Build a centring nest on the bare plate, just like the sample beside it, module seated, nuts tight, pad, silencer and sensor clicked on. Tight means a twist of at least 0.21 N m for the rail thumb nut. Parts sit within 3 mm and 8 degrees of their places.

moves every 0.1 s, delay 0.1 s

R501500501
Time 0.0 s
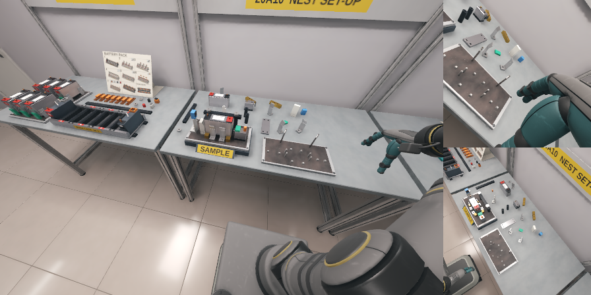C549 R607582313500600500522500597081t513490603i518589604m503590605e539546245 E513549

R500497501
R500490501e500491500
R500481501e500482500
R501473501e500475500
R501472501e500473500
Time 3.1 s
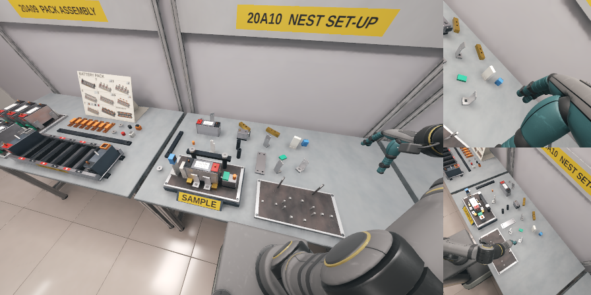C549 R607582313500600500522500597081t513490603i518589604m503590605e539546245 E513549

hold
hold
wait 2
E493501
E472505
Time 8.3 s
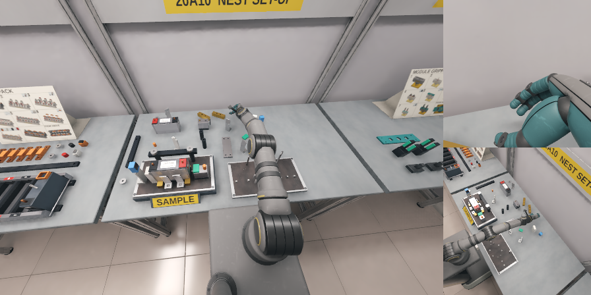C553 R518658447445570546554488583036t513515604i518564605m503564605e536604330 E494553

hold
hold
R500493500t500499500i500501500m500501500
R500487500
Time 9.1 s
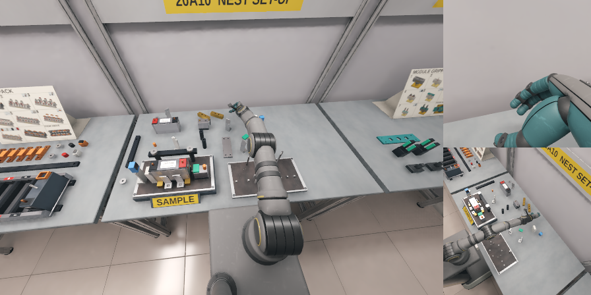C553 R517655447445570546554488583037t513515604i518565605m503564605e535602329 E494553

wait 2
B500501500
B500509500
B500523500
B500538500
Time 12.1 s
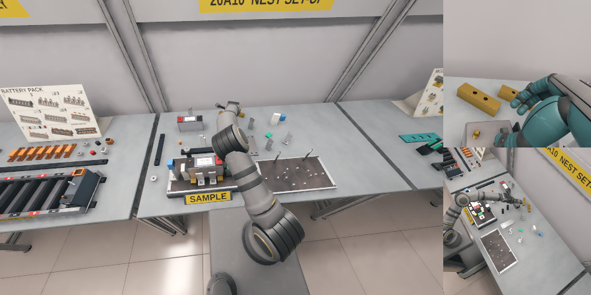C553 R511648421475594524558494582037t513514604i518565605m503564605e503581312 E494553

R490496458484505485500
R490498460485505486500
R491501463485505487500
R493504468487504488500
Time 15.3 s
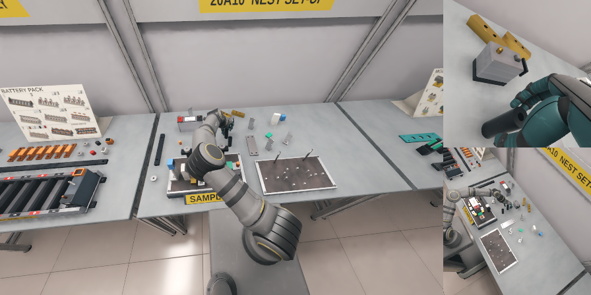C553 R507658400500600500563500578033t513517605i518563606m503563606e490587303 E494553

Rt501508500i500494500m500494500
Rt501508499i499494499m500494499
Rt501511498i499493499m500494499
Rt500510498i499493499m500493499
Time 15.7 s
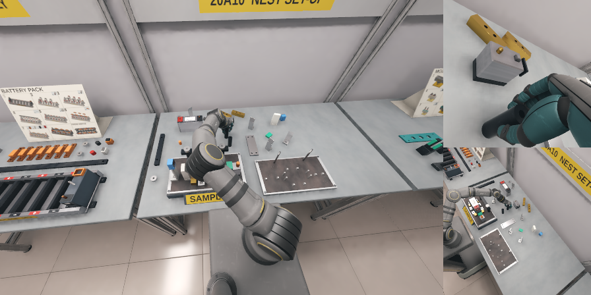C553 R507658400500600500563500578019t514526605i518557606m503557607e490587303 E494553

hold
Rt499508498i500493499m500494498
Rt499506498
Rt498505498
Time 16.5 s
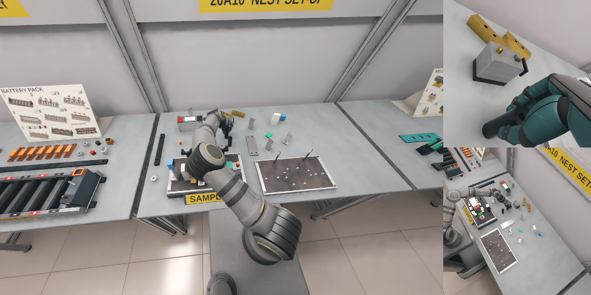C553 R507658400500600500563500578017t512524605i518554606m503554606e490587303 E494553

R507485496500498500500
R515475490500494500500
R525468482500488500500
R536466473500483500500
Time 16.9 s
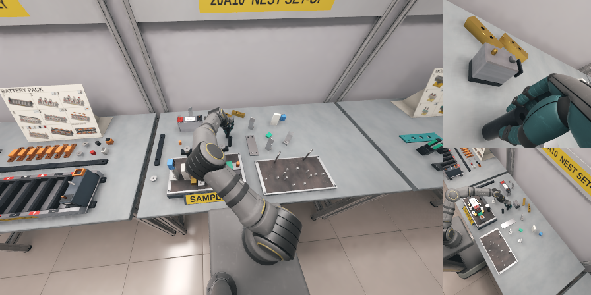C553 R510654398500600500560500580017t511524605i518554606m503554607e492580300 E494553

R545468465499479500500
R549472461499477500500
R551475459499476500500
R551476459500475500500
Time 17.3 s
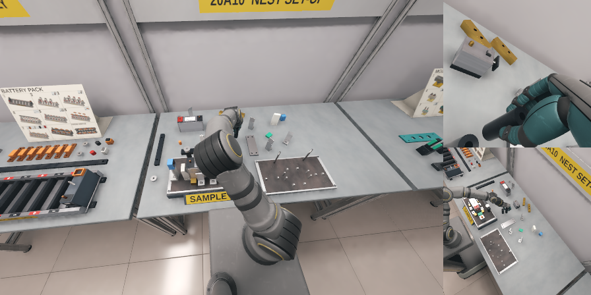C553 R524643387500600500540500592017t511524605i518553606m503554607e507559292 E494553

R551475459500475500500
R552475459500475500500
R552474459499475500500
R552473459500475500500
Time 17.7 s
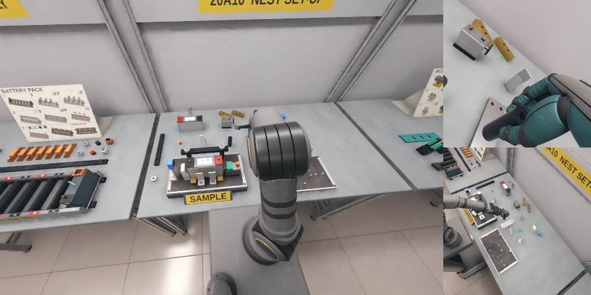C553 R541636374500600500513500599017t511524605i518553606m503554607e532547280 E494553

R552472460500475500500
R550475461500475500500
R548480464500476500500
R542487468500479500500
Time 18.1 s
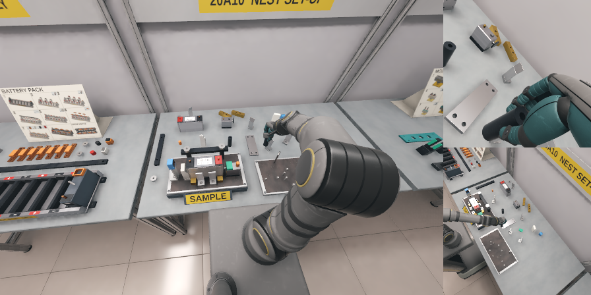C553 R558628360500600500485500599017t511524605i518553606m503554607e542545269 E494553

R535494474500483501500
R525499482500488501500
R514501491
hold
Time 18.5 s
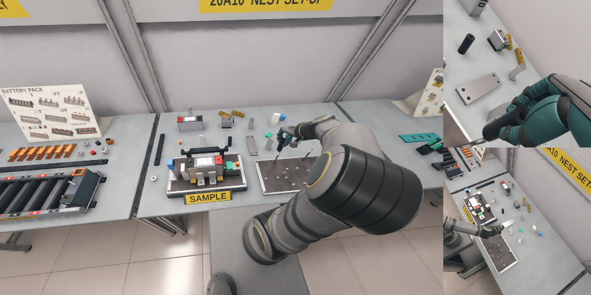C553 R568626352500600501466499594017t511524605i518553606m503554607e542545269 E494553

hold
R501499500
hold
hold
R500501500501500502500
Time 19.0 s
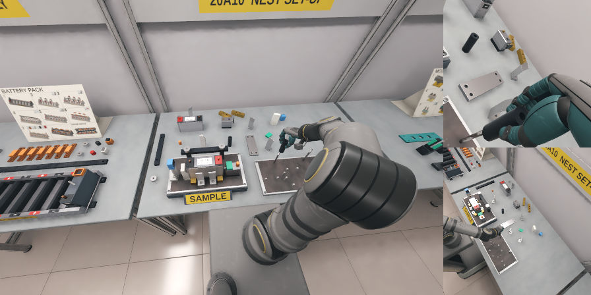C553 R569626351500600500465500594017t511524605i518553606m503554607e542545270 E494553

R501504500503500503500
R501507500503500503500
R501509501
R500509501501500501500
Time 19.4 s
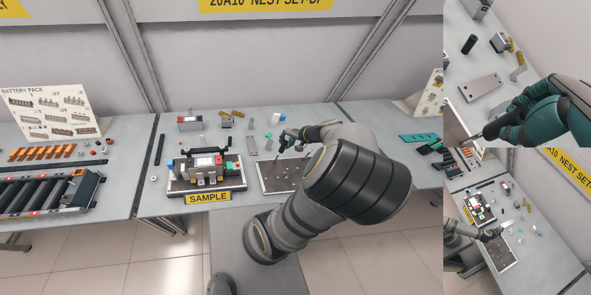C553 R569628351497600503465496594017t511524605i518553606m503554607e542545272 E494553

R500507501
R500506500
R501505500
hold
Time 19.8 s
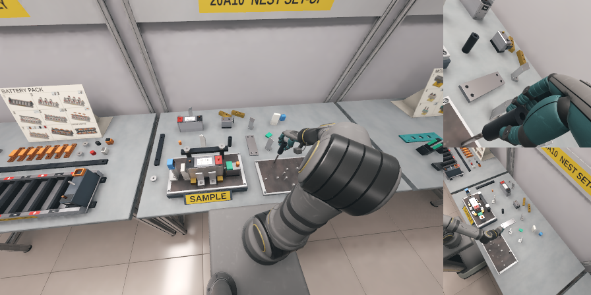C553 R569631351496600504465495594017t511524605i518553606m503554607e541545274 E494553

R500502500
hold
hold
hold
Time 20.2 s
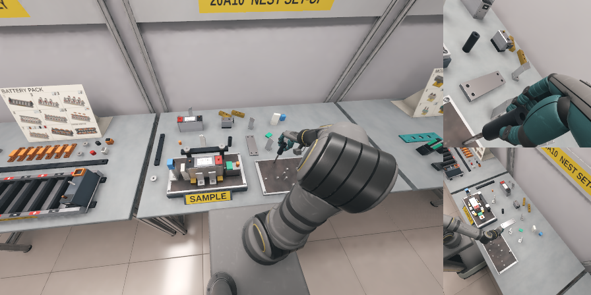C553 R569631351496600504465495594017t511524605i518553606m503554607e541545274 E494553

hold
hold
R500500501
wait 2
R500499501
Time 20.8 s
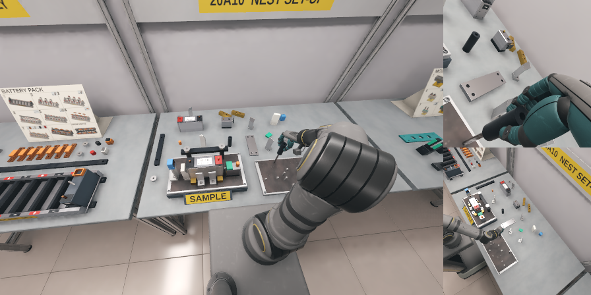C553 R569632351496600504465495594017t511524605i518553606m503554607e541545274 E494553

hold
hold
R500505501
R500512501e494502514
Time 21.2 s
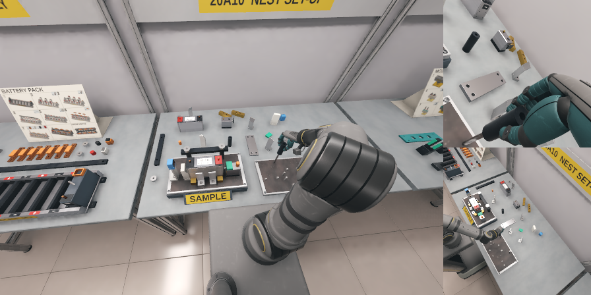C553 R569632351496600504465495594017t511524605i518553606m503554607e541545275 E494553

R500517500
R500520500
R501525500
R501530500
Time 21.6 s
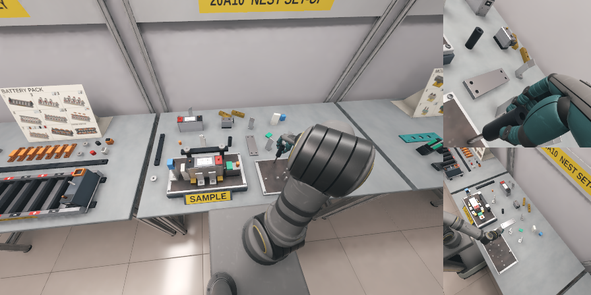C553 R569638351496600504465495594017t511524605i518553606m503554607e539547281 E494553

R501534500
R500536500
R500532500
R500525500
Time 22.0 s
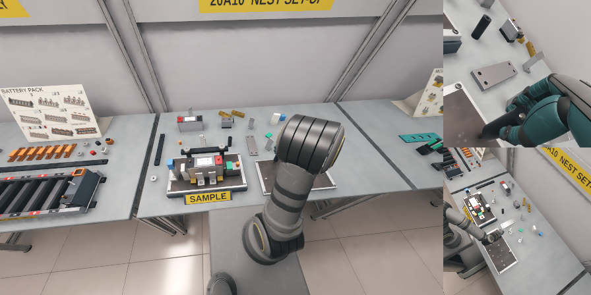C553 R569650351496600503465496594017t511524605i518553606m503554607e538551292 E494553

R500517500
R501511500
R501506500
hold
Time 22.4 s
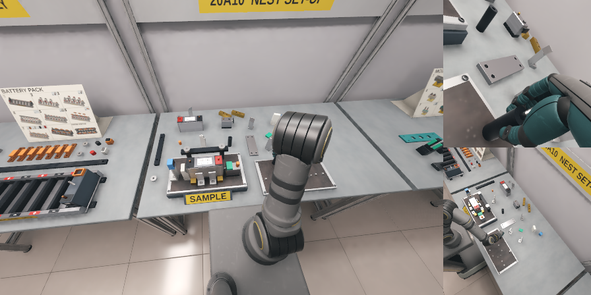C553 R569655351496600504465495594017t511524605i518553606m503554607e538553296 E494553

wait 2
R500501501t500502500i500498500m500498500
Rt500499500i500500501m500500501
Ri500501500m500501500
Rt500499500i500502500m500502500
Rt500498500i500503499m500503499
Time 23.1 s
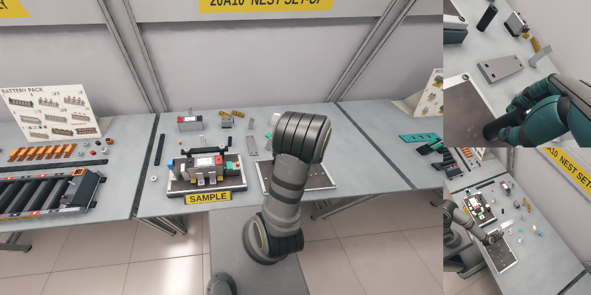C553 R569655351496600504465495594019t511522605i518554606m503555607e538553297 E494553

Rt500497500i500504500m500503500
R500500500t501493499i500508499m500508499
Rt501492499i500510499m500509499
Ri499507500
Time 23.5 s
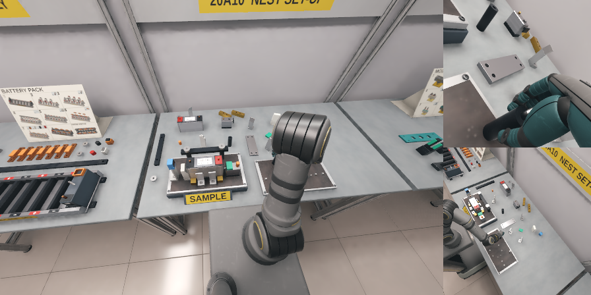C553 R569655351496600504465495594030t511518605i518560606m503560606e538553297 E494553

Rt501497500i499504500m501503499
hold
hold
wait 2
R501490500i500499500
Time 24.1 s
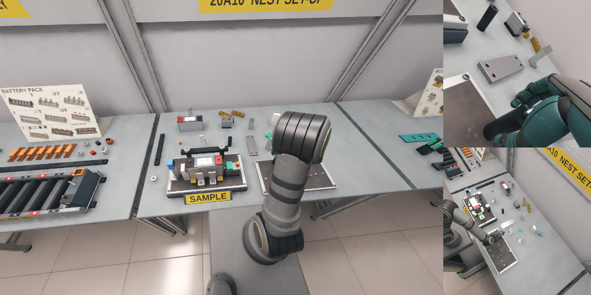C553 R569655351496600504465495594039t513513605i517566606m504565605e538553297 E494553

R501478500
R500462500
R499451501
R495442502500501500500
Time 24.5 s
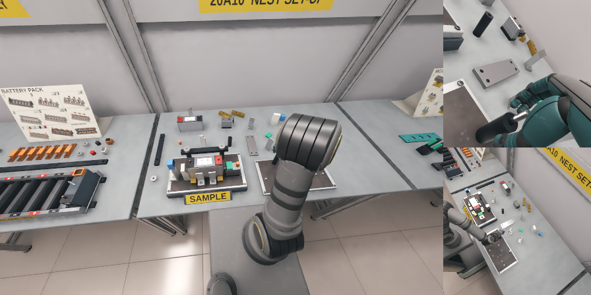C553 R569645351497600504465495594039t513513605i517565606m504565605e538549287 E494553

R487442504500503499500
R470458509500508498500
R453478515500513497500
R440493519500517496500
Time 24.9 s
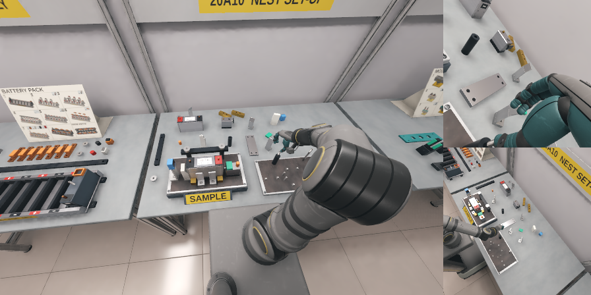C553 R561630354499600503472497596039t513513605i517565606m504565605e543545267 E494553

R435500521501518496500
R438502520502517497500
R443503518502515498500
R447504516501514498500
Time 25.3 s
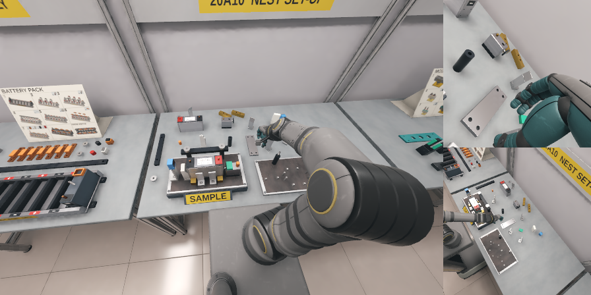C553 R541631360504600503491497600039t513513605i517565606m504565605e540545265 E494553

R448504516500513498500
R448504516500513498500
R446504518500515498500
R441504520500517497500
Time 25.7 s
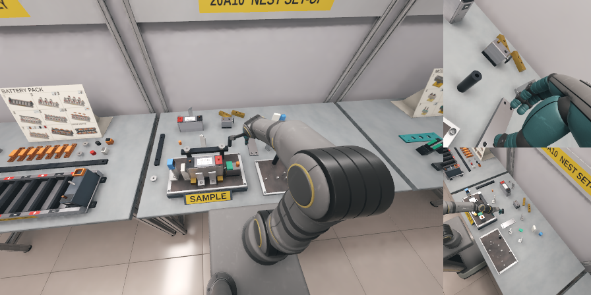C553 R524632364508600501506499600039t513513605i517565606m504565605e535545272 E494553

R436505521500518497500
R433505522500518497500
R432505522500519497500
R432505522499519497500
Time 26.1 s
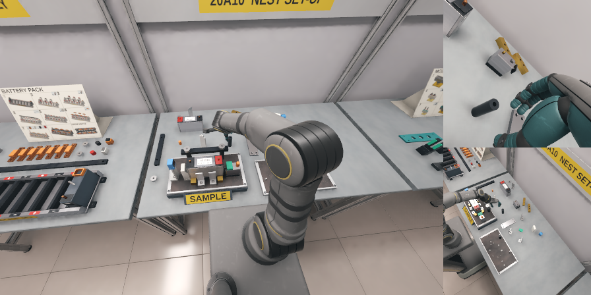C553 R503634371512599498526499597039t513513605i517565606m504565605e529549287 E494553

R434506520499518497500
R438507519498517497500
R446507516498515497500
R456507513499512498500
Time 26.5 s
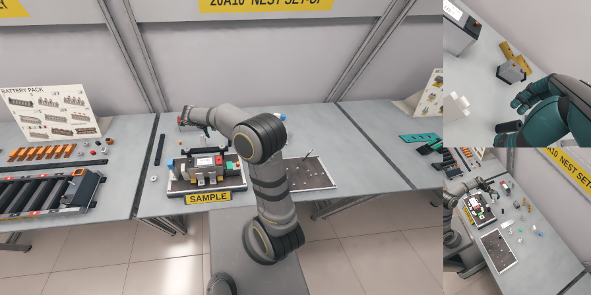C553 R482636377515599493545500589039t513513605i517565606m504565605e516561302 E494553

R470506509500508499500
R484504505
R494502502500502500500
hold
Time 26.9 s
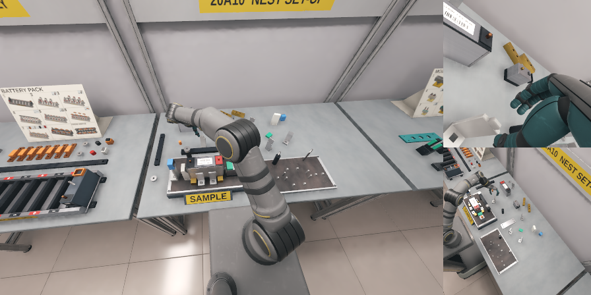C553 R474638380515598492551499586039t513513605i517565606m504565605e510568307 E494553

hold
hold
R501504501t500503500i500497500m500498500
R502511501t500505500i500494500m500495500
R502520500t500505500
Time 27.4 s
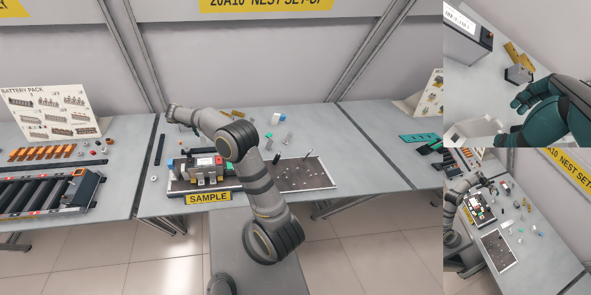C553 R474639380515598491552499586035t513515605i517562606m504563605e509569307 E494553

R502526500t500505500i500495500m500495500
R501530500m500499500
R501530500t501510498i500493498m500497499
R501527500t500502499i500498499m500499500
